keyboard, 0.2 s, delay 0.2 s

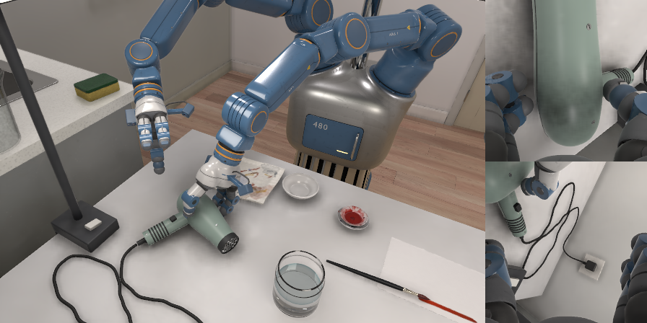R -160 404 534, 23 53 -81, 16 -85 -51, 115, tips 0 -72 116, 15 70 117, -15 70 117. L -66 531 516, -36 88 -29, -64 -47 -62, 70, tips 0 47 116, 15 -46 117, -15 -46 117. Camera 583, 1 62 79, 100 -2 0

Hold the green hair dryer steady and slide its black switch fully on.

L> x7 thumb 0 5 0 index 0 2 0 middle 0 2 0
